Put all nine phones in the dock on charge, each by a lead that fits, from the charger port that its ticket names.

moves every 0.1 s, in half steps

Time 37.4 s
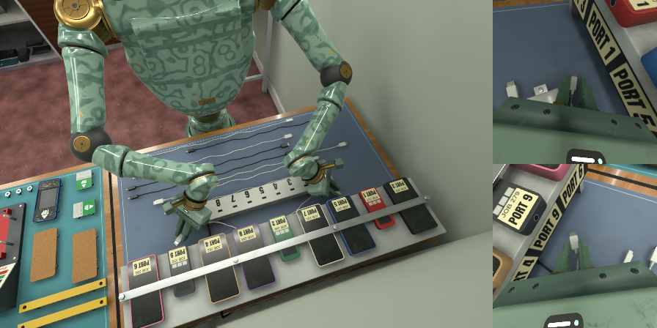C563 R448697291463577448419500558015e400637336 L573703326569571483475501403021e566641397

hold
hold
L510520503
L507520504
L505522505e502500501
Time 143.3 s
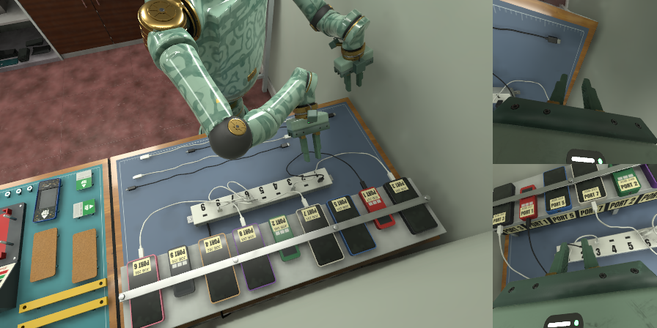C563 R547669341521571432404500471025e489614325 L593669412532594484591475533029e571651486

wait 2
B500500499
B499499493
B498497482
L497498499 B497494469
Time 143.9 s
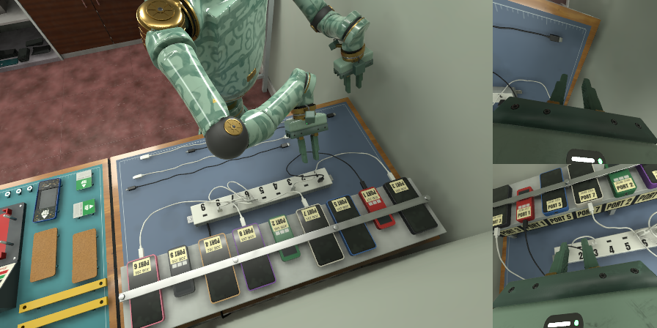C563 R544669339519571432404500474025e485614324 L592669409531594483592475531029e571652483

R496500498 B496492457
B494490448
B493489439
B493488432
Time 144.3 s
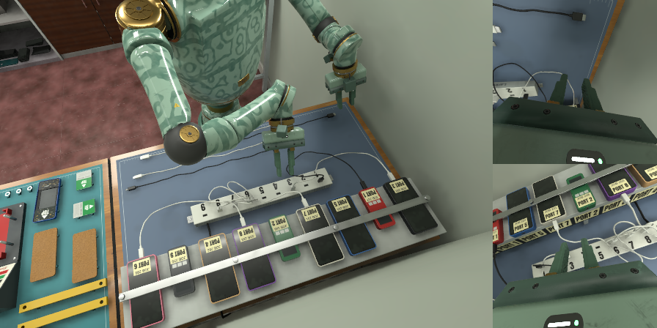C563 R521669327508571430401500489025e462614321 L580669389528594479595475517029e571651465

B492488428
B492487425
B492487424
B492487425
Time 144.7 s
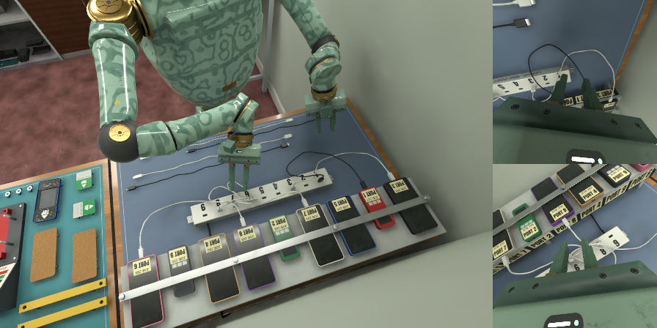C563 R487669316492571430401500512025e427614325 L558669363523594473597475495029e567651439

B492487429
B493488434
B493490442
B494491451
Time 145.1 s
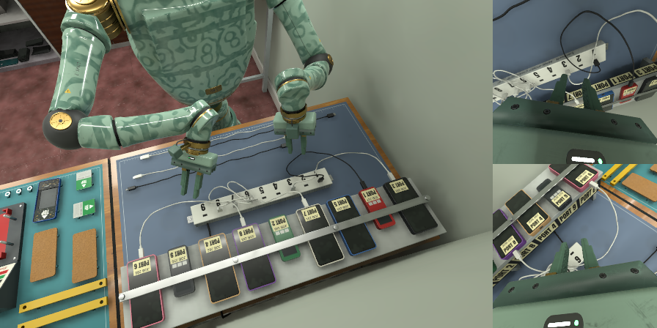C563 R454669314478571433405500531025e398614334 L533669346517594469594475475029e557651418

B496493461
B498495472
B499497485
hold
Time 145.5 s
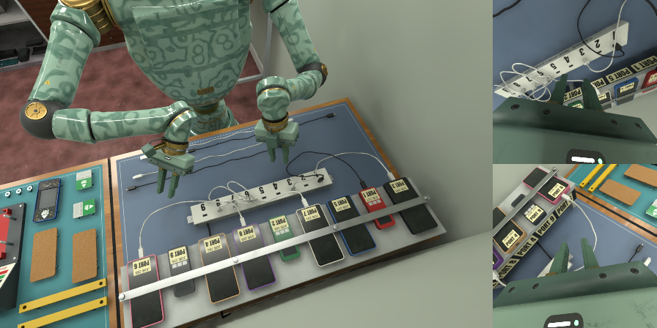C563 R440669315472571435408500540025e385614340 L521669339514594468591475467029e552651409

hold
R483508514500508500503 L503508520508508494503e519486499 B500500500
R465518525500518500500 L503518538519514487500e537468496
R460520528500522500500 L502520542523518484500e543454488
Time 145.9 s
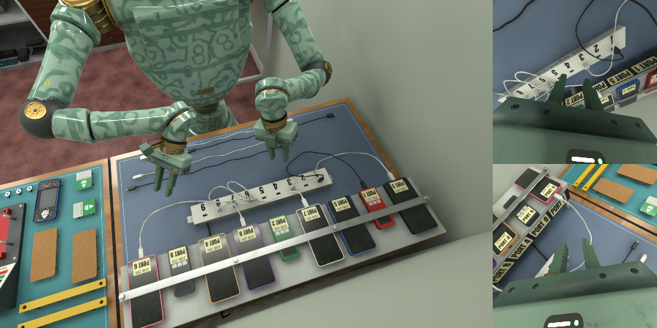C563 R436671318468571437411500546028e384614340 L522671343517595473588473460032e556648409

R465516527500524500500 L503516538525520485500e540444478
R467516528500526500500 L506516537528520483500e533440472
R467516526500528500500e514476494 L506516535528520483500e524440469
R465518525500528500500e517470492 L504516535528520483500e515442469
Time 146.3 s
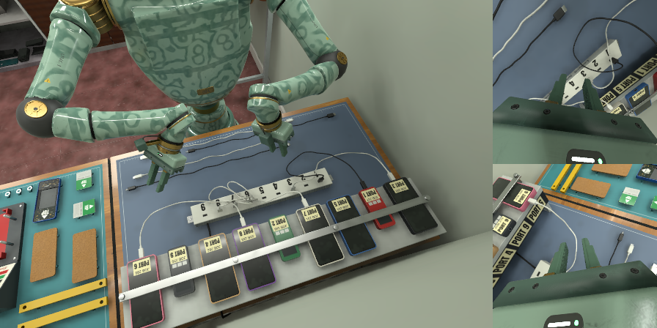C563 R428675323457571444421501562028e386612339 L523675351527596488576471442032e563636404

R467516526500528500500 L502514534528520483500e508444467
R467516528502528501500 L502514534526520483500e501448467
R465518527502526501500 L502516534526520483500e495454467
R465518525500526500500 L504514535528520483500e488462469
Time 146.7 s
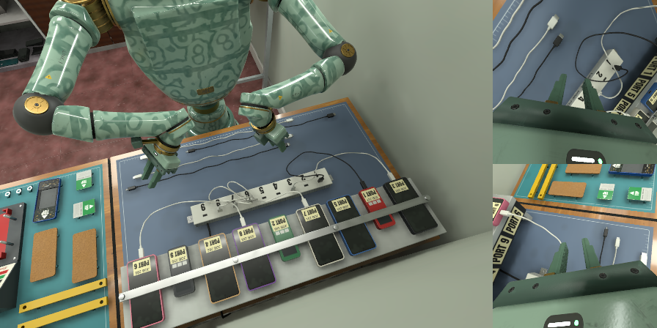C563 R421679329446571454436500577028e387609338 L523679359539592502562475426032e563625397

R468520524500528500500 L504514535528518483500e484466470
R472522525500528500500 L503516532526520483500e478470468
R472524523500526500500 L502518530526520483500e472476469
R473526521502524501500 L502520528526520483500e469488472
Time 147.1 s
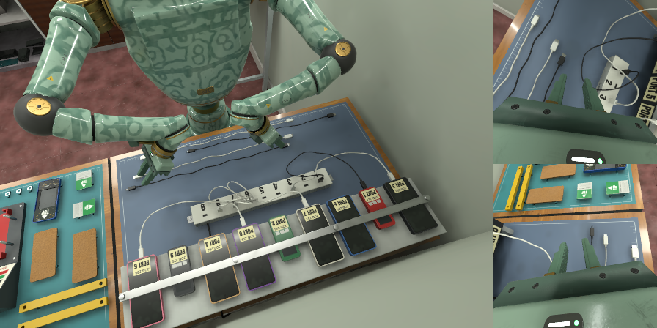C563 R414684334438570466453501588028e387610339 L524683366552584513547484413032e559618390

R475530522502522501500 L501524525525520485500e464492473
R475534520500522500500 L501532525525518485500e463500477
R476536518500520500500 L503536524521516485500
R478542518500514500500 L502544528515512490500
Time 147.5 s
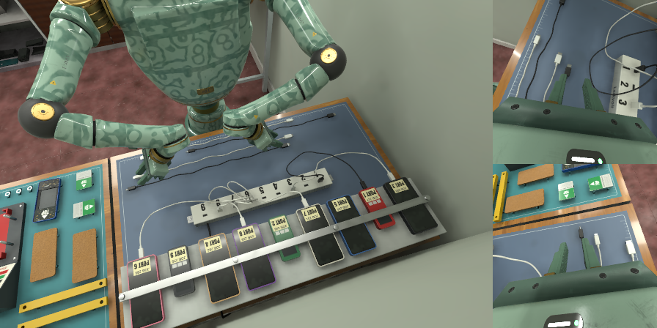C563 R409692338433570477468500595028e385614340 L525690371564574520534496406032e551619385

R480540517500508500500e484538512 L502548530510508495500
R486524511 L502530521505504497500
hold
hold
